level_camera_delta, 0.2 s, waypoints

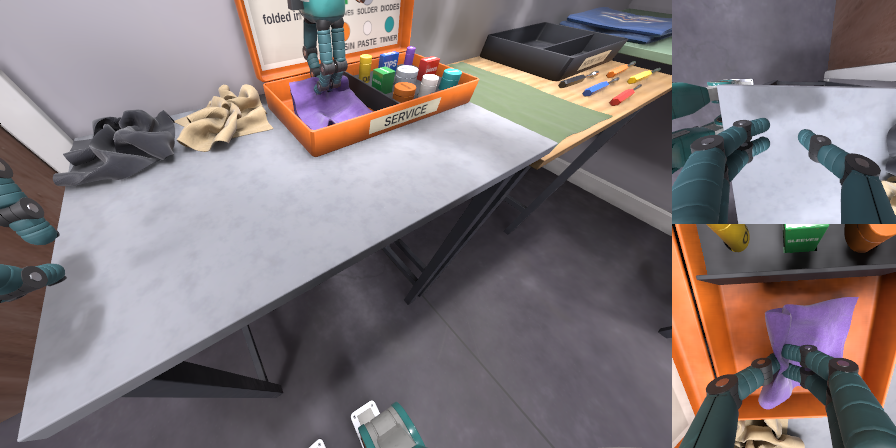R -24 163 443, 0 100 0, 52 0 -85, 0, tips 0 -9 145, 12 5 143, -12 5 143. L -233 145 86, 0 100 0, -49 0 87, 30, tips 0 24 145, 12 -23 147, -12 -23 147. Base. Head -30 52. Camera 214, 0 79 61, 100 0 0

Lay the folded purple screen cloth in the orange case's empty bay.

R493509512501500500500t500506497i500493496m500493496 L500500500500500500501t500500500i500500500m500499500 B500500500
